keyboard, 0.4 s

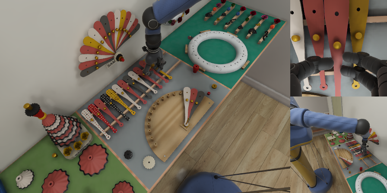R -2 780 637, -1 100 1, 76 0 65, 14, tips 0 -21 159, 15 16 160, -15 14 160. Base. Camera 1590, -6 86 51, 100 8 0

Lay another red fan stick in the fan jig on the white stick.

> d34 r58 s52 e12 x14
